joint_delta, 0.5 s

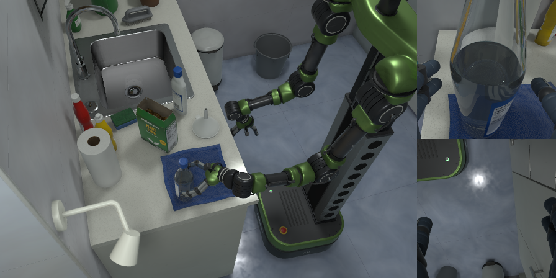R joints 0 -1 75 0 -115 0, 363 -221 804, 0 0 -100, 100 0 0, 126, tips 0 -75 146, 12 74 147, -12 74 147. L joints 7 11 94 65 -65 38, 722 175 1142, 93 -15 -34, -16 -99 0, 106, tips 0 62 145, 12 -61 147, -12 -61 147. Torso joints 789. Camera 793 910 2462, -12 -56 -82, -98 19 1

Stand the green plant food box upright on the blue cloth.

R500499501500500500500 L522439605493462534501t500501501i500499500m500499500
